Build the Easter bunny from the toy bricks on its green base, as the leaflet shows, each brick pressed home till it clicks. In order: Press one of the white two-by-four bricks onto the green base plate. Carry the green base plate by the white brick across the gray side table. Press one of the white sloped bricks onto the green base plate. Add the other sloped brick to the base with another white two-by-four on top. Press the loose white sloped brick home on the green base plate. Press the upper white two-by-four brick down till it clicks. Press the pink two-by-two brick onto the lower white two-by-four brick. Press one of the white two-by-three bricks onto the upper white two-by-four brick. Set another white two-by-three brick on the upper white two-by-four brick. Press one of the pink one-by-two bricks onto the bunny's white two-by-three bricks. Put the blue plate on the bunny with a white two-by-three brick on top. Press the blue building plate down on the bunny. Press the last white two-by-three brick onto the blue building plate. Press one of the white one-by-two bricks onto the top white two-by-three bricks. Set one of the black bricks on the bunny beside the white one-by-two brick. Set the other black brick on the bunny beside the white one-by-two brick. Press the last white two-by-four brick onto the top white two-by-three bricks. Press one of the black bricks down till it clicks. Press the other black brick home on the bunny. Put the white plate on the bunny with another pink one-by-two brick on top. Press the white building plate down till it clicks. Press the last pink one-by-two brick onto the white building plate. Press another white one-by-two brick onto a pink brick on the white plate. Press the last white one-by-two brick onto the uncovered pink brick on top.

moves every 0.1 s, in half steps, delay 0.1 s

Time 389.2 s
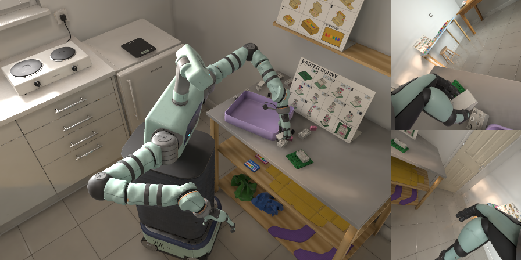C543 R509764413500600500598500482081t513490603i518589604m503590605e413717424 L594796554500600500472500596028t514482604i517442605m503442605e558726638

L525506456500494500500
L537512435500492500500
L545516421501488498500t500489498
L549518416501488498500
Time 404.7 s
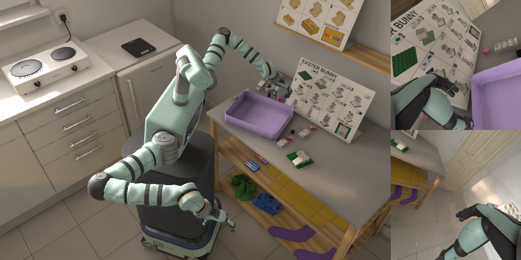C543 R509764413500600500598500482081t513490603i518589604m503590605e413717424 L607792623500600500400500504054t513494604i518427605m503428605e526715658

L558504391500560500500
L558504391498560499500
L558502391498558499500
L555504394499556497500
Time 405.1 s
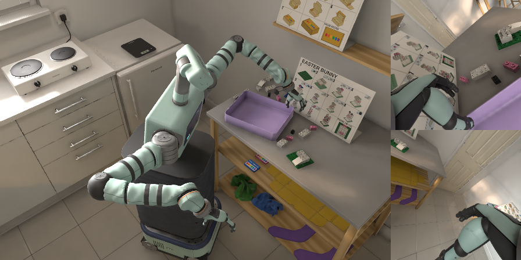C543 R509764413500600500598500482081t513490603i518589604m503590605e413717424 L620793599499600500412499548054t513494604i518427605m503428605e544724651

L545512408499548497500
L536522428498538499500e558538443
L521536456498522499500e536536460
L506542483501508498500e518532479
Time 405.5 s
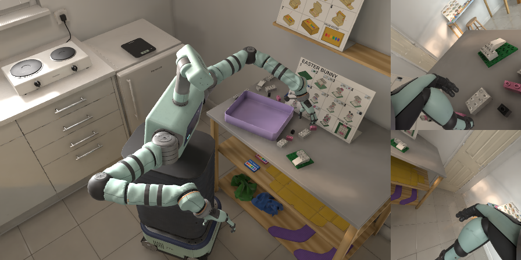C543 R509764413500600500598500482081t513490603i518589604m503590605e412717424 L630797579499600500436499576054t513494604i518427605m503428605e559733638

L500536496e509522488
L498522499e505514493
L497510501e504506495
hold
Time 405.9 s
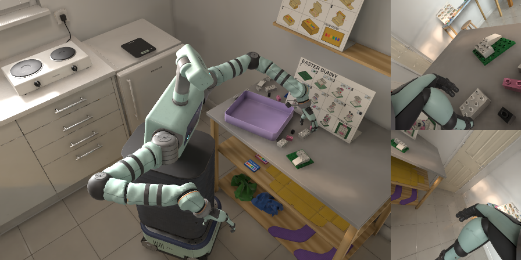C543 R509764413500600500598500482081t513490603i518589604m503590605e412717425 L631805576500600500438500579054t513494604i518427605m503428605e561738635

hold
hold
L497502501t500496500i500503500m500503500
L499510502t500494500i500505500m500505500
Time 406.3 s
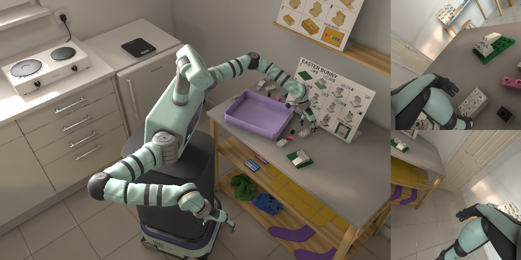C543 R509764413500600500598500482081t513490603i518589604m503590605e412717425 L631805576500600500438500579054t513494604i518427605m503428605e561738635

L499522502498502499500t500494500i500505500m500505500
L499528502t500495500i500505500m500505500
L499524502500500500500t500496500i500505500m500505500
L499516502t500496500i500505500m500505500
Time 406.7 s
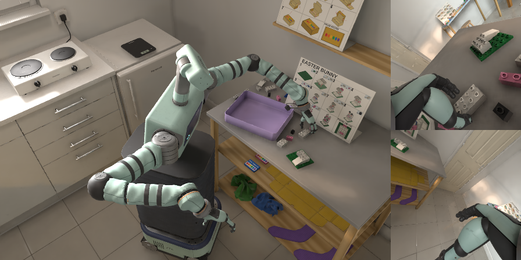C543 R509764413500600500598500482081t513490603i518589604m503590605e412717424 L631810576500600499439500579043t513488604i518433605m504433605e561741634

L497506501t500496500i500505500m500505500
Lt500496500i500505500m500505500
Lt500496500i500505500m500505500
Lt500496500i500505500m500505500
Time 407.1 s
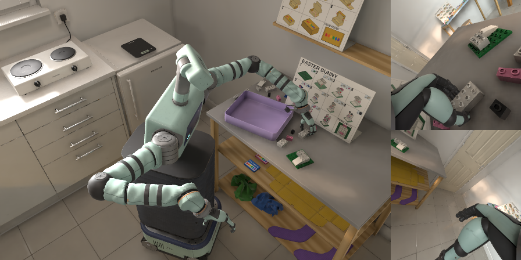C543 R509764413500600500598500482081t513490603i518589604m503590605e412717425 L631813577500600500439500579032t513484604i518439605m504439605e562742634

Lt500501500i500501500m500501500
Lt500496499i500502499m500501499
L497496501t500491499i500504499m500502499
L497484501t501488498i499506499m500503499
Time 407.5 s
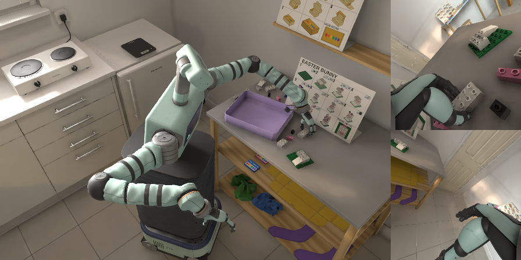C543 R509764413500600500598500482081t513490603i518589604m503590605e412717424 L631813577500600500439500579029t513483604i518442605m504442605e562742634

L498468499
L498444499t501489498i500508498m500505499
L497426503
L490424515500494500500i500508498
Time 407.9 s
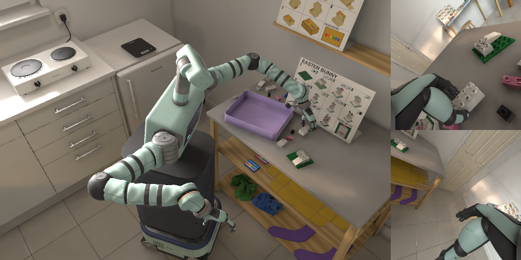C543 R509764413500600500598500482081t513490603i518589604m503590605e412717425 L631804577500600500439500579027t513482604i518442605m503442606e561739635

L482434532500486500500
L467456558500470500500
L453478585500456500500
L443490600499450502500
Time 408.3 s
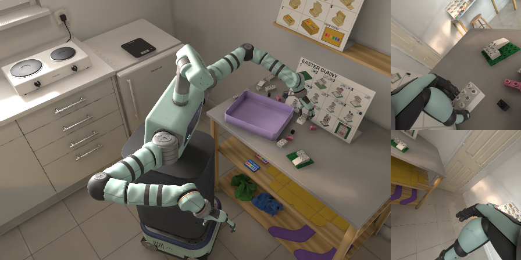C543 R509764413500600500598500482081t513490603i518589604m503590605e412717425 L626792587501600500426500567027t513482604i518442605m503442606e554729643

L438496607499446502500
L438498609499444502500
L440498610499442502500
L440498608502442501500
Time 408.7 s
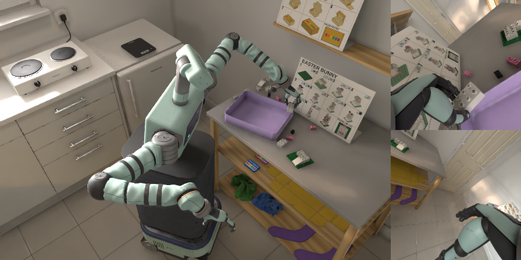C543 R509764413500600500598500482081t513490603i518589604m503590605e412717424 L614792611500600499405501531027t513482604i518442605m503442606e536720655

L440498610502444501500
L440498610499444502500e434472512
L442500611499444502500e441478508
L449502613501446503500e454482504
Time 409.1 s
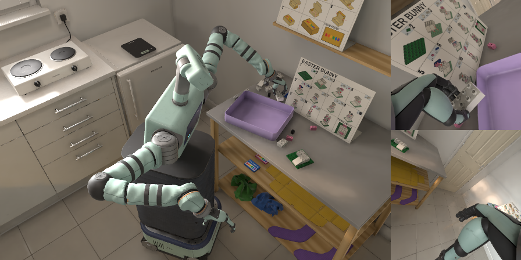C543 R509764413500600500598500482081t513490603i518589604m503590605e413717424 L601792636501600499401500487027t513482604i518442605m503442606e520712659

L458506617502450501500
L475512619502458501500
L487516621501462503500
L492518623502464501500
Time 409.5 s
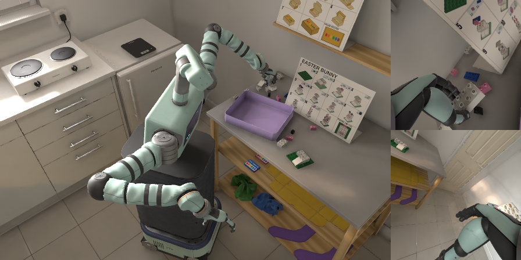C543 R508764413500600500598500482081t513490603i518589604m503590605e413717424 L594794662500600499411500453027t513482604i518442605m503442606e512708660

L495520622502466501500
L495520609500470500500
L496522590501474498500
L498518557503484499500
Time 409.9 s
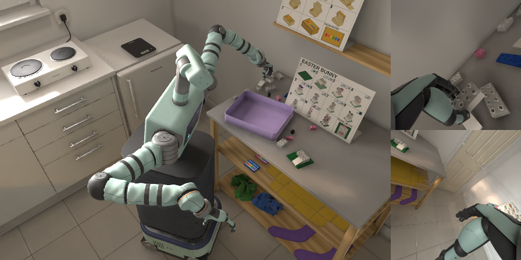C543 R509764413500600500598500482081t513490603i518589604m503590605e413717424 L594799687500600498426499433027t513482604i518442605m503442606e517711659

L498514527503492499500
hold
L499498502
L500498500502500501500
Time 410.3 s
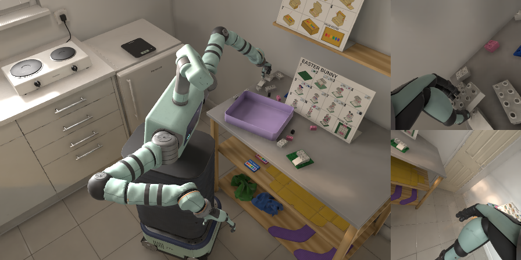C543 R509764413500600500598500482081t513490603i518589604m503590605e413717424 L594802692501600499430500429027t513482604i518442605m503442606e520713659

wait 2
L498496499
hold
L498498499
L496504499
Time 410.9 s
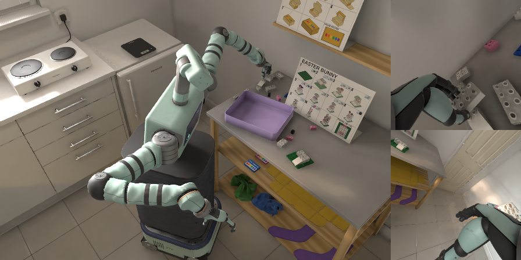C543 R509764413500600500598500482081t513490603i518589604m503590605e413717424 L594802692500600500430500429027t513482604i518442605m503442606e521713659

L494512498
L493516497
L494514498t500488497
L496510499
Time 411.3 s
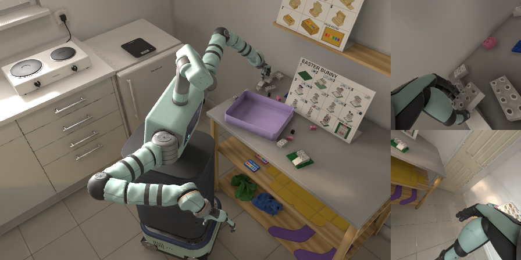C543 R509764413500600500598500482081t513490603i518589604m503590605e413717424 L593806692500600500430500429027t513482604i518442605m503442606e522714659

L498504499
L498500499
hold
hold
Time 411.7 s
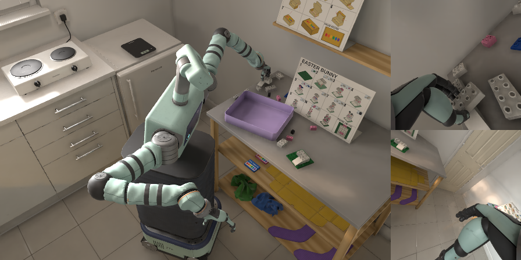C543 R509764413500600500598500482081t513490603i518589604m503590605e413717424 L593807692500600500430500429027t513482604i518442605m503442606e523715659

L498500499t501482495i499511497m500507497
Lt502474492i499517495m500510496
L497500501t502473491
Li500518494
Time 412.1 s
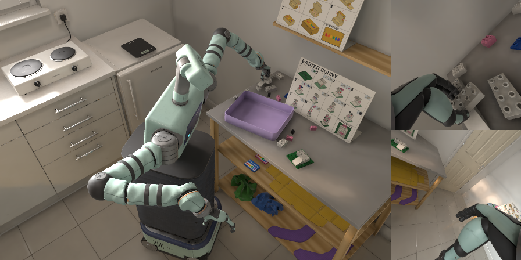C543 R509764413500600500598500482081t513490603i518589604m503590605e413717424 L593807692500600500430500429026t513481604i517443605m503443605e523715659

hold
hold
L500486496500510500500
L499470491500522500500
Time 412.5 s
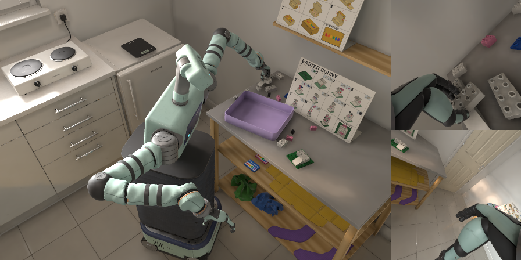C543 R509764413500600500598500482081t513490603i518589604m503590605e413717424 L593807692500600500429500430026t512481604i519443605m503442605e523715659

L499444485500538500500e463478503
L503420475500554500500e447476504
L504412465500558500500e443486504
L505418453500554500500
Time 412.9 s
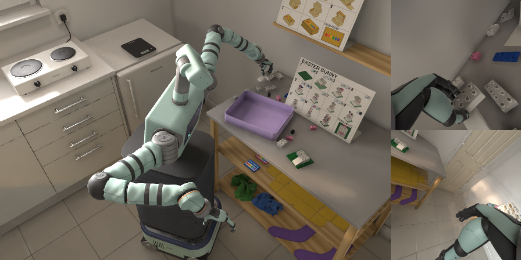C543 R509764413500600500598500482081t513490603i518589604m503590605e413717424 L594794688500600501410500456026t512481604i519443605m503442605e515710660

L510442429498538499500
L515464409497518501500
L518484394497502501500
L518494383498492499500e518486492
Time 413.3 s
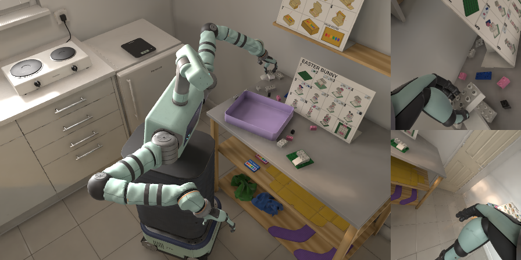C543 R509764413500600500598500481081t513490603i518589604m503590605e413717424 L596783671500600501403500478026t512481604i519443605m503442605e507708660

L518498379498490499500e524500498
L520498379498490499500e536512501
L521498382498490499500t504473491
L521498382498490499500
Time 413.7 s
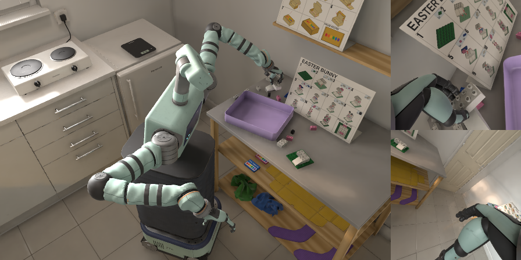C543 R509764413500600500598500482081t513490603i518589604m503590605e413717424 L600783644500600500404500471026t512481604i519443605m503442605e513707659

L519498381498488499500
L519500381500488500500
L519500381500490500500
L519498381498490499500
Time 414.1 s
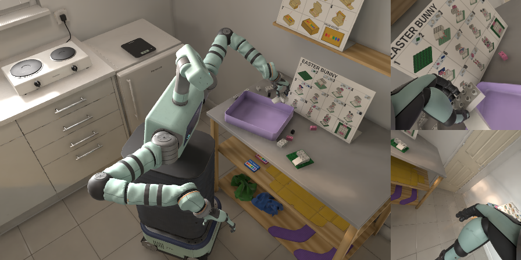C543 R509764413500600500598500482081t513490603i518589604m503590605e413717424 L604784617500600500407500462026t513481604i519443605m503443605e528714657

L519498381500490500500
L520498384500490500500e600546437
L518498389500490500500e594536426
L514498399500490500500e579528425
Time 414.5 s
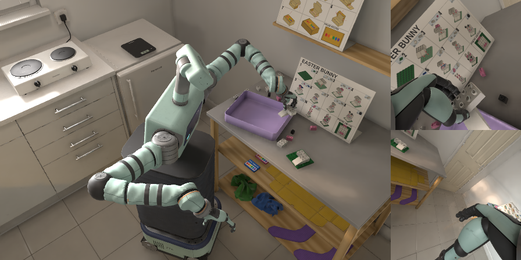C543 R509764413500600500598500482081t513490603i518589604m503590605e413717424 L608784590500600500411500455026t513481604i519443605m503443605e549725647

L511498425
L506496455500496500500
L500498483
L499498497499500497500
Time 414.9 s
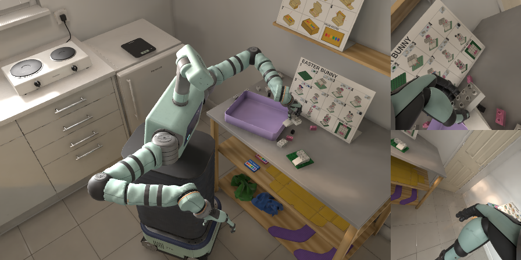C543 R509764413500600500598500482081t513490603i518589604m503590605e412717425 L610784575499600500413500451026t513481604i519443605m503443605e561729633

L499498502
hold
hold
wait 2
L499498504
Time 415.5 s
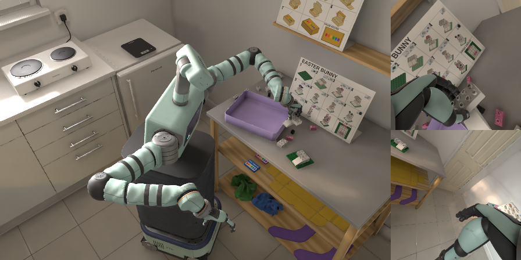C543 R509764413500600500598500482081t513490603i518589604m503590605e412717424 L611784575500600500413500451026t513481604i519443605m503443605e562729633

hold
hold
hold
B497503500
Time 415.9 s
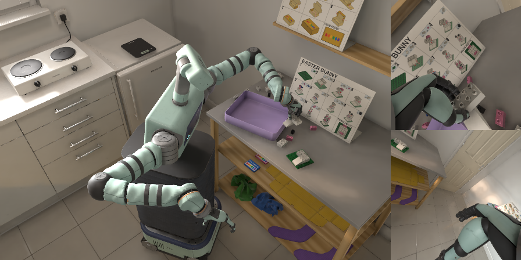C543 R509764413500600500598500482081t513490603i518589604m503590605e412717424 L611784576500600500413500451026t513481604i519443605m503443605e562729633

B489511499
B481518498
B478520498
B484516499
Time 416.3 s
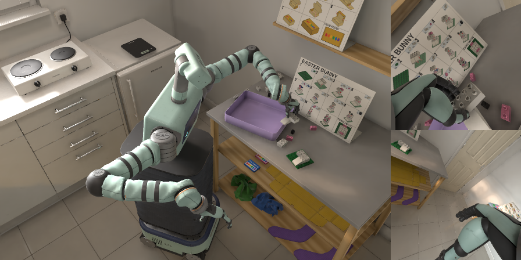C543 R505765419500600500598500481081t513490603i518589604m503590605e409717431 L607784582500600500413500451026t513481604i519443605m503443605e559729639

hold
hold
hold
hold
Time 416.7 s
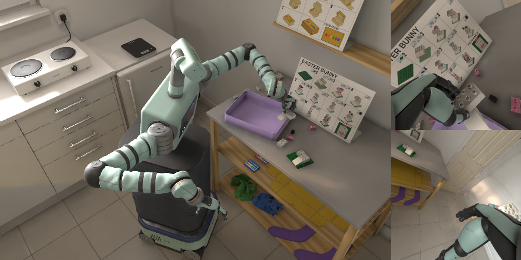C543 R503765424500600500598500481081t513490603i518589604m503590605e407717435 L606785586500600500413500452026t513481604i519443605m503443605e557730643

hold
hold
hold
hold
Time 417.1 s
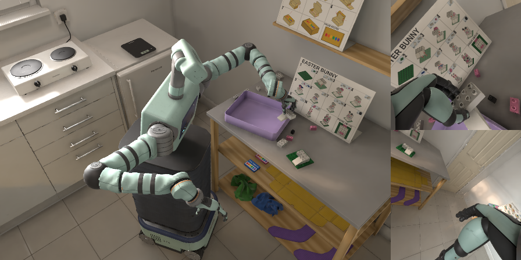C543 R502764424500600500598500481081t513490603i518589604m503590605e406717436 L605784586500600500413500452026t513481604i519443605m503443605e557729644

hold
hold
hold
hold
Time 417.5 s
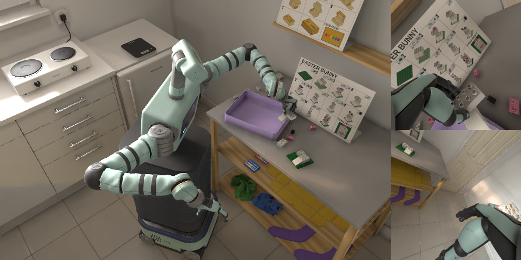C543 R503764423500600500598500481081t513490603i518589604m503590605e407717436 L606784585500600500413500452026t513481604i519443605m503443605e557729644

hold
hold
L501502485t504473491i498518494m501510497
L504506467500502500500
